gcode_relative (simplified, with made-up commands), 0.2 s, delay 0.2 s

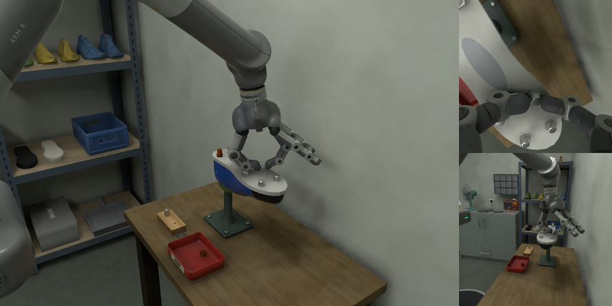R 691 -20 224, 13 -9 -99, 82 -56 16, 12, tips 0 -19 158, 30 124 157, 0 16 161, -30 125 157. Camera 128 -649 644, 54 73 -41, 81 -59 0

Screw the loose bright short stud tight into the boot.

G91 G1 X0.0 Y0.0 Z0.0 A0.0 B0.0 C-1.0 S0.0
M100 (thumb) 0.0 8.8 -7.1
M100 (index) 0.0 -6.3 5.3
M100 (middle) 0.0 -18.3 -12.0
M100 (ring) 0.0 -4.0 3.8
